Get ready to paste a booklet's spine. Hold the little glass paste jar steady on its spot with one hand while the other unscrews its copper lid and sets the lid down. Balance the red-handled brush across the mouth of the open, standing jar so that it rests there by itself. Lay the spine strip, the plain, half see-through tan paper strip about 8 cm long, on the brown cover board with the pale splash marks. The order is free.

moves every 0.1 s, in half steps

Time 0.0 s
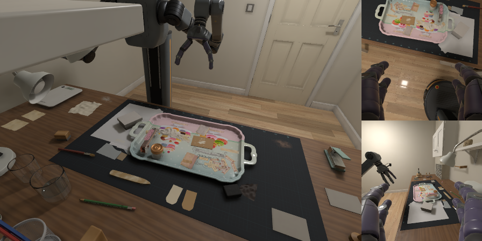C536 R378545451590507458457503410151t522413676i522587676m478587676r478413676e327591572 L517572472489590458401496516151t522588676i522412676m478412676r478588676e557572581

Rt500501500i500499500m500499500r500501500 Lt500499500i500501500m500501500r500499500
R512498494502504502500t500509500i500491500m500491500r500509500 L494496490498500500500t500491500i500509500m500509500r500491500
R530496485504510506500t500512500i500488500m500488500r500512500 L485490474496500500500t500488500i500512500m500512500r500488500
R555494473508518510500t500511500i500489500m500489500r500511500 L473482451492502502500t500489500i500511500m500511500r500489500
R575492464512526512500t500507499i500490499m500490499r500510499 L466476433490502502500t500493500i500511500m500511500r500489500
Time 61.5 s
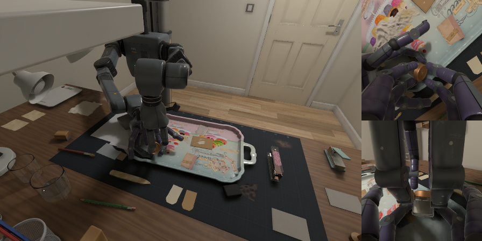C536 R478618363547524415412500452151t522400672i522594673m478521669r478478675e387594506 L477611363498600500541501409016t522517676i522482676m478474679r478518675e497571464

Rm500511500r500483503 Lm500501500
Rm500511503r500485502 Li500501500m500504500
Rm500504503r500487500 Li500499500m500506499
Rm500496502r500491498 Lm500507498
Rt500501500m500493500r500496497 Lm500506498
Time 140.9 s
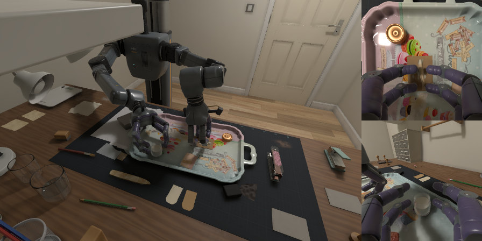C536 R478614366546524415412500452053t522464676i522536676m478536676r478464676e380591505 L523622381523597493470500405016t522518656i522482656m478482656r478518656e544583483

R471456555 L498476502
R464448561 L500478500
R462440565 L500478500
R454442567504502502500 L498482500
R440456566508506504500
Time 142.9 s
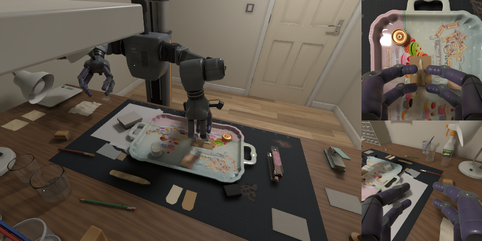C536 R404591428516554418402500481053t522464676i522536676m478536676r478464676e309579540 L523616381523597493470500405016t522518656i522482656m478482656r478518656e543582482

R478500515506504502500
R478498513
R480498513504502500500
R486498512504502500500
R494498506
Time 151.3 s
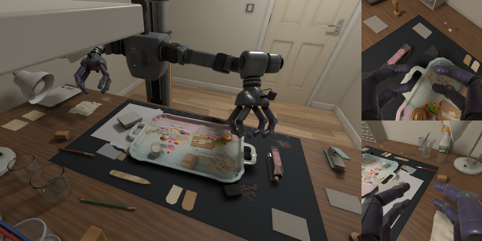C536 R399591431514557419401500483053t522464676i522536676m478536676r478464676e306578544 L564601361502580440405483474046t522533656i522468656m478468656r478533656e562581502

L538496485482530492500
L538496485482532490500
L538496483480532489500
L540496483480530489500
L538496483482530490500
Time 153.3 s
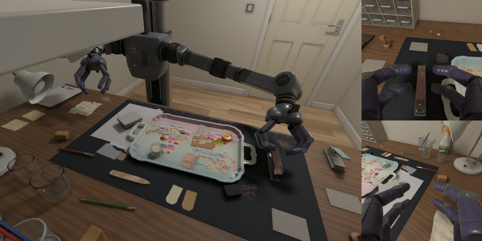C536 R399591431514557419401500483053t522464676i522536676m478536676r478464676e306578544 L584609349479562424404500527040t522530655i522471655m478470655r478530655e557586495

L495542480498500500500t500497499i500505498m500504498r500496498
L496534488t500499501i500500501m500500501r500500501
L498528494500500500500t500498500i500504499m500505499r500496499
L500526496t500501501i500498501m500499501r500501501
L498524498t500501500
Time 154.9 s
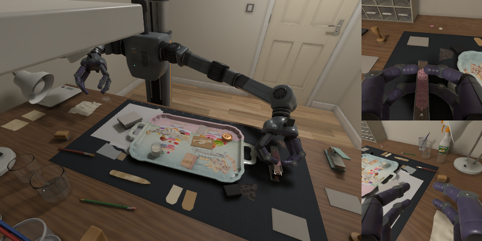C536 R399591431514557419401500483053t522464676i522536676m478536676r478464676e306578544 L583619346479562424404500527010t522513656i522483657m478485656r478516656e554589492

Lt500504498i500508496m500506496r500493496
Lt500501497i500512494m500510494r500490494
Lt500497497i500511494
Lm500509495r500489494
Lr500489494
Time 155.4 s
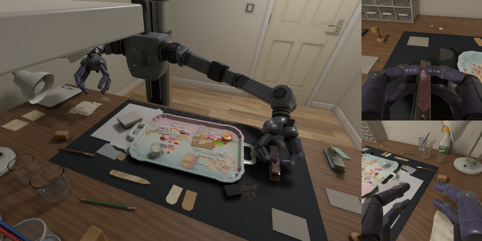C536 R399591431514557419401500483053t522464676i522536676m478536676r478464676e306578544 L583619346479562424404500527006t522514652i522489654m478487654r478516656e554589492

Li500506496m500508496
hold
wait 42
L500478500
L500452500
L494424502i500505497
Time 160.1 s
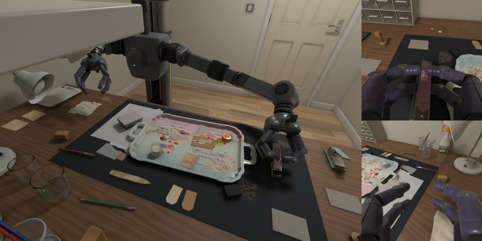C536 R399591431514557419401500483053t522464676i522536676m478536676r478464676e306578544 L584614346479562424404500527005t522514652i522490653m478487654r478515655e553588492

L486412506
L464430509
L440460514
L419482518
L407490524
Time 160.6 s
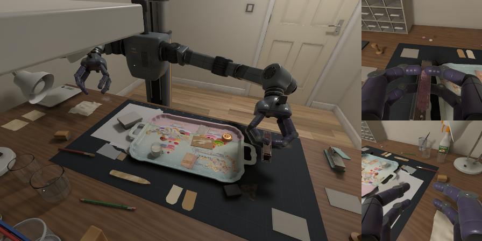C536 R399591431514557419401500483053t522464676i522536676m478536676r478464676e306578544 L569600349480562424403501526004t522514652i522490653m478487654r478515655e560584499

L397496525
L395498527
L397500525
L399498525
L397498525
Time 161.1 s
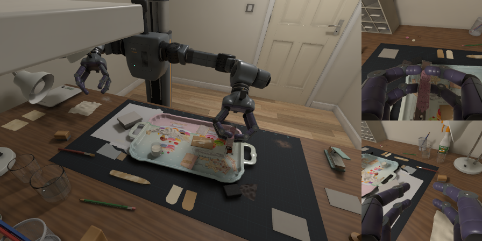C536 R399591431514557419401500483053t522464676i522536676m478536676r478464676e306578544 L543600355480561424403501526004t522514652i522490653m478487654r478515655e566582509

L397498525
L399498523
L399498523
L397498525
L397498525
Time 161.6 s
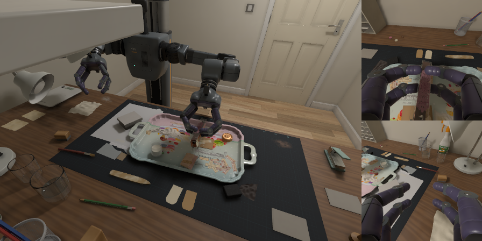C536 R399591431514557419401500483053t522464676i522536676m478536676r478464676e306578544 L513600362480561424404500526004t522514652i522490653m478487654r478515655e566581509

L397498525
L399498525
L399498525
L397498525e481506467
L403498523e475506465
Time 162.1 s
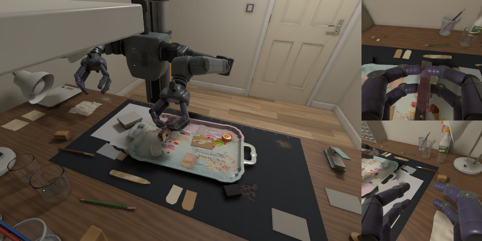C536 R399591431514557419401500483053t522464676i522536676m478536676r478464676e306578544 L485599369479561424404500526004t522514652i522490653m478487654r478515655e562584502

L413498522e475506465
L429500518
L446498513
L462502511
L474506507
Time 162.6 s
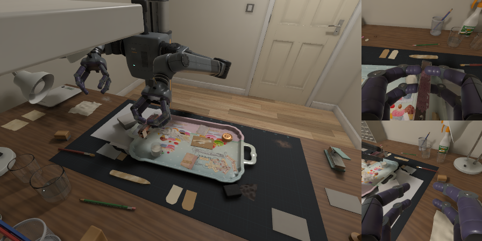C536 R399591431514557419401500483053t522464676i522536676m478536676r478464676e306578544 L469600373479561424404500526004t522514652i522490653m478487654r478515655e557585495

L482512506
L490520504
L498518502
hold
L500500500
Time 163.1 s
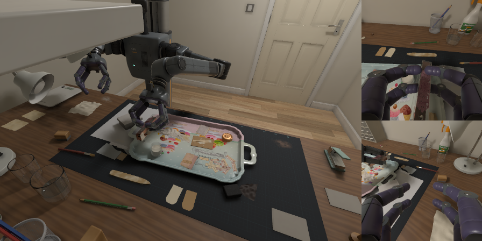C536 R399591431514557419401500483053t522464676i522536676m478536676r478464676e306578544 L467603373479561424404500527004t522514652i522490653m478487654r478515655e556586495

hold
hold
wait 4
L498516500502498500500
L496534498502494500500
L496538498500494500500
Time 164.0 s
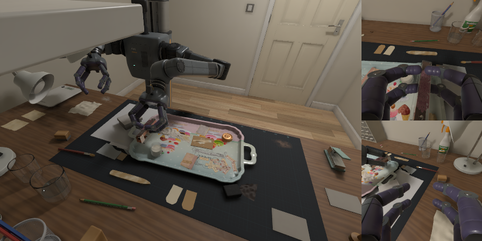C536 R399591431514557419401500483053t522464676i522536676m478536676r478464676e306578544 L467607373481562424403500525004t522514652i522490653m478487654r478515655e556587494

L496530500500496500500
L498522500
L498516500
L500512500
L500512502
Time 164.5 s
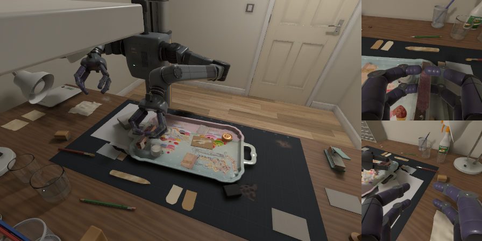C536 R399591431514557419401500483053t522464676i522536676m478536676r478464676e306578544 L466614372482562424403500523004t522514652i522490653m478487654r478515655e556588494

L500512502
L500512500
L500514500
L500512502
L500506502
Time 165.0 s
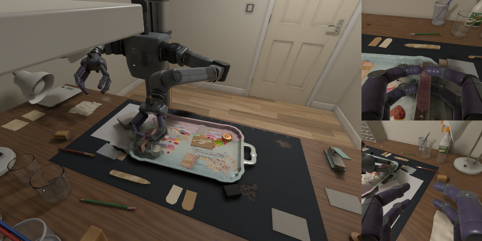C536 R399591431514557419401500483053t522464676i522536676m478536676r478464676e306578544 L466618373482562424403500523004t522514652i522490653m478487654r478515655e556589495

hold
hold
Lt500501501i500504498m500507496r500490495
Lt500506502i500496500m500500498r500498497
Lt500513504i500485502m500488501r500509500
Lt500516505i500479503m500482502r500516501
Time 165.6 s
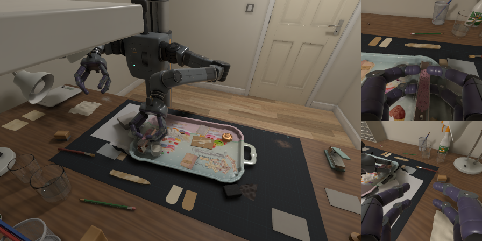C536 R399591431514557419401500483053t522464676i522536676m478536676r478464676e306578544 L466618373482562424403500523010t522518653i522488653m478486654r478516655e556589495

Lm500483501r500516501
L500500500500498500500m500490501r500509501
Lm500497500r500503500
Lt500500499
Lt500500498
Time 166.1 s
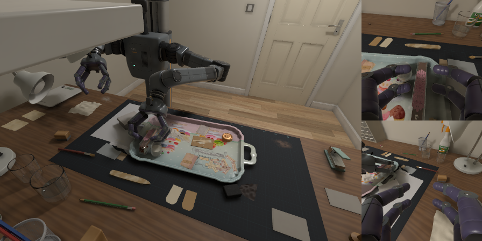C536 R399591431514557419401500483053t522464676i522536676m478536676r478464676e306578544 L466617373483562423402500522044t522532656i522469656m478468656r478532656e556589495

hold
Lt500500499
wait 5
L500478502
L500452504
L504428506502496502500
L508420508506488502500
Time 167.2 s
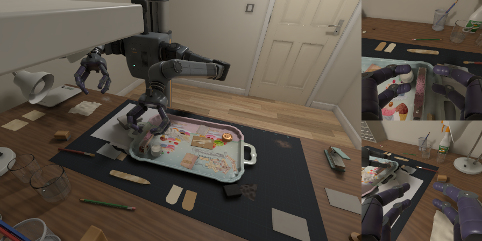C536 R399591431514557419401500483053t522464676i522536676m478536676r478464676e306578544 L467608373483562423402499521044t522532656i522469656m478468656r478532656e555587494

L512444508510478502500
L514480508514470504500
L516498506516466504500
L516502506516466504500
L516502506514466502500
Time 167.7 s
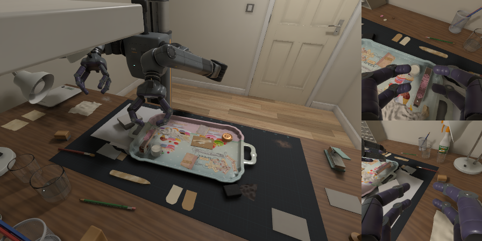C536 R399591431514557419401500483053t522464676i522536676m478536676r478464676e306578544 L472602376502572430401494491044t522532656i522469656m478468656r478532656e549586488

L516502506514466502500
L516502506516466504500
L518502506516466504500
L518502506516466502500
L516500506516466502500
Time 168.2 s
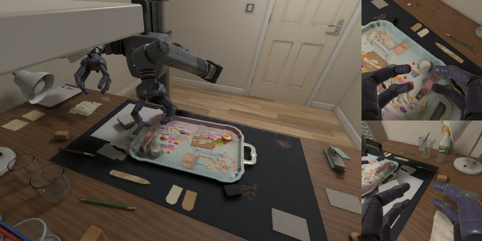C536 R399591431514557419401500483053t522464676i522536676m478536676r478464676e306578544 L477603378519581445409493459044t522532656i522469656m478468656r478532656e541586481

L516500506514466504500
L518502506514466504500
L518502506516466504500
L518502506516466504500
L516502506514466502500
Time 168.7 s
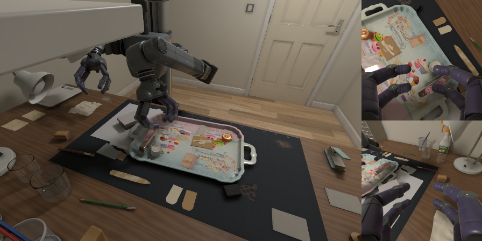C536 R399591431514557419401500483053t522464676i522536676m478536676r478464676e306578544 L483603381529589465427497432044t522532656i522469656m478468656r478532656e533584475

Re500502500 L516502506512466504500e478478487
L512504508508466506500e486474492
L510502510504464506500e490476494
L506506510502464506500e492484498
L504504510500464506500e494480498
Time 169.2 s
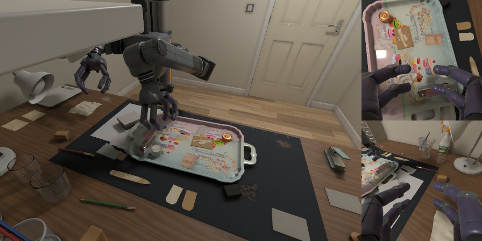C536 R399591431514557419401500483053t522464676i522536676m478536676r478464676e306579544 L485605383533592480454497411044t522532656i522469656m478468656r478532656e529578473

L506506510500464506500e496476498
L506504510500466508500e498472498
L506506510502466508500e498474502
L506506510502464508500e498478502
L506504510500464508500e500480502
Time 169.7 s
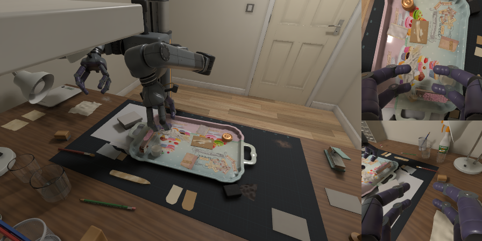C536 R399591431514557419401500483053t522464676i522536676m478536676r478464676e306579544 L487606386532594491483496401044t522532656i522469656m478468656r478532656e528572473

L506504512500464508500e500486500
L508506510502464506500e500488504
L506506510502464506500
L506506510500464508500e504494502
L506506510500464508500e506492504
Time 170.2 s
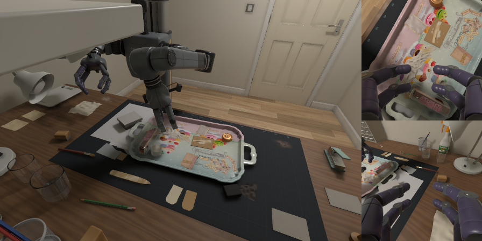C536 R399591431514557419401500483053t522464676i522536676m478536676r478464676e306579544 L488608390528596501518496402044t522532656i522469656m478468656r478532656e529569474

L508504510500464508500
L506506510502466508500
L506506510502468506500
L506506510500470506500
L506502508500476504500
